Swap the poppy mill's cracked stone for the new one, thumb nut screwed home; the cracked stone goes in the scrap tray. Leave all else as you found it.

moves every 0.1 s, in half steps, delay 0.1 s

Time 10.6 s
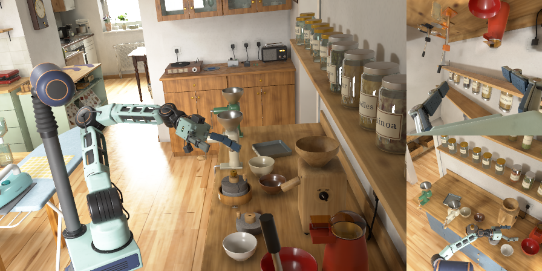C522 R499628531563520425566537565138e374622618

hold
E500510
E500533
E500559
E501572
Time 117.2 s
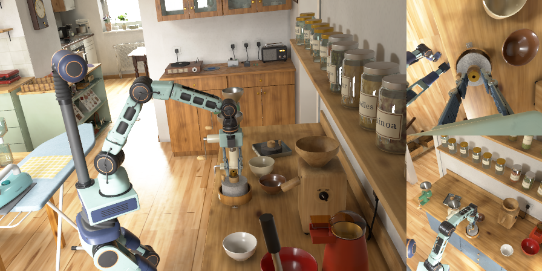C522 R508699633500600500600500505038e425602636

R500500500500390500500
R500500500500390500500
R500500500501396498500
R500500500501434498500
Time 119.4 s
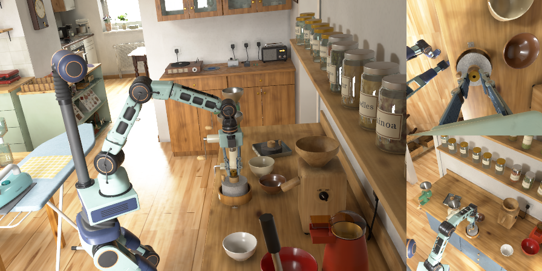C522 R508699633500600500600500491029e425601637

R502500501502614501500
R502500501500612500500
R503500499500612500500
R503500499500610500500
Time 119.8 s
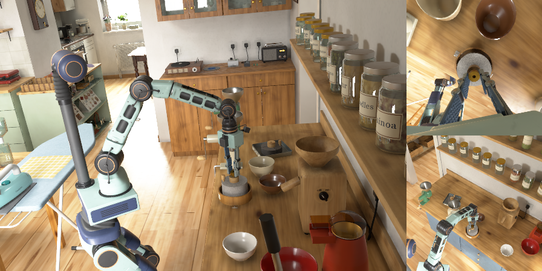C522 R508699633500600500560500420029e425601641

R503500499500592500500
R503500499500574500500
R503500499500568500500
R503500499500566500500
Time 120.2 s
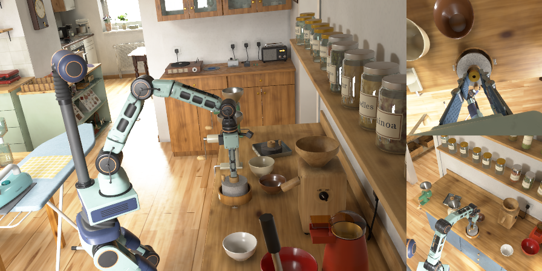C522 R508699633500600500494500400029e425602645

R504500497500566500500
R504500497500566500500
R504500497500566500500
R504500497498564499500
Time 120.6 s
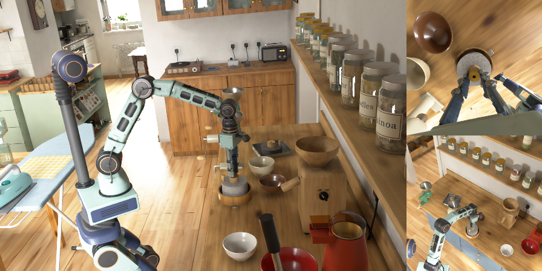C522 R508699633499600500447500415029e426602647

R501500498498564499500
R500500500500566500500
R499500502500566500500
R499500502500564500500
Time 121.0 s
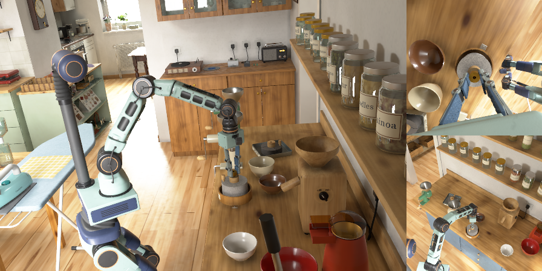C522 R508699633500600500414500449027e426603650

R501500503500548500500
R500500500500494500500
hold
hold
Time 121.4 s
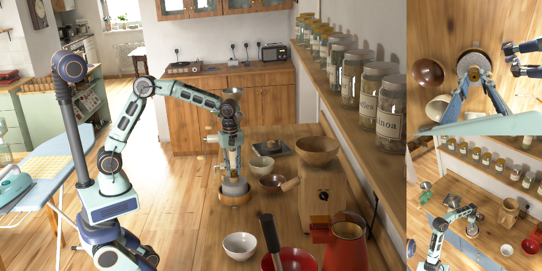C522 R508699633500600500404500471028e426603651

R500500500500500500500
hold
R500500500500500500518
hold
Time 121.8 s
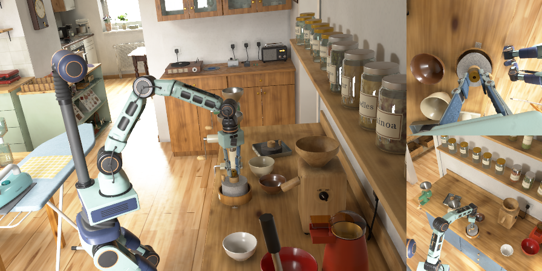C522 R508699633500600500406500467027e426603651

hold
hold
R500498500
R500488500
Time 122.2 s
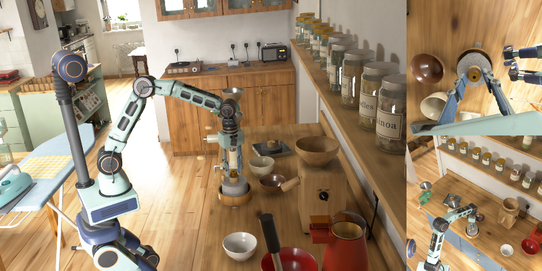C522 R508699633500600500406500467046e426603651

R500476500
R496464500
R493456501501500498503
R486454501499500490500
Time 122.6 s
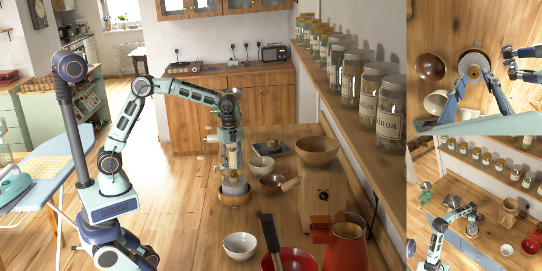C522 R508693633500600500406500467046e425602651

R478456502498500478509
R462448502498500465500
R449438502497500455504
R444436504497500455500
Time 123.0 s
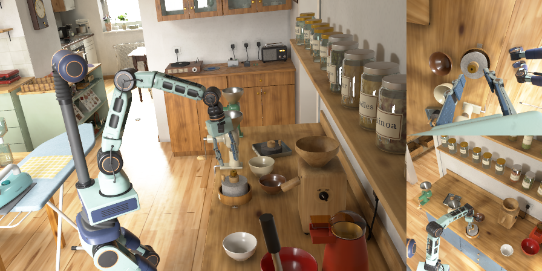C522 R502682633520598499407518467056e409593649

R450444505499500461500
R473468504499500477500
hold
R502502501
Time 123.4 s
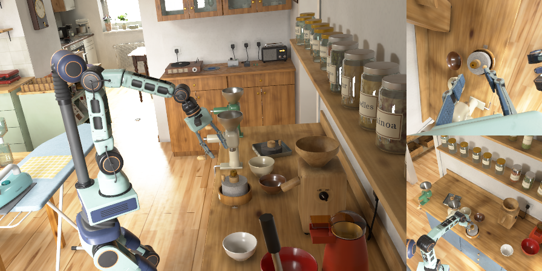C522 R493673634543590497415540466058e379587641

R501502498499500502500e503500490
Re499500486
hold
R500500500
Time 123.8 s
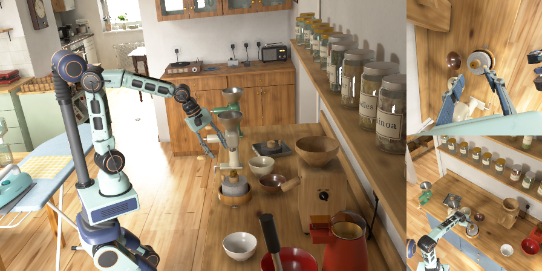C522 R493673634543590497414539466058e379587639

R497496501499500497503e491502484
R491488500499500493500e471502469
R488486501500500491500e470502472
hold
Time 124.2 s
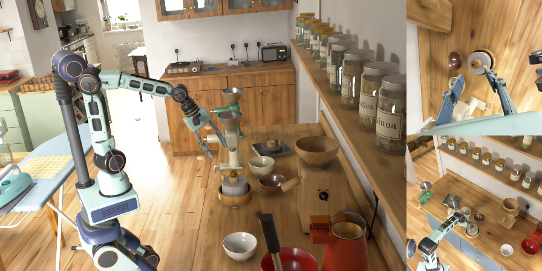C522 R492671634546589497416542466061e376587635

hold
hold
hold
hold
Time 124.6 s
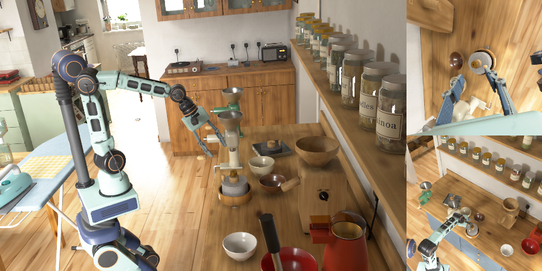C522 R492671634547588497416543466061e374587634

hold
hold
hold
hold
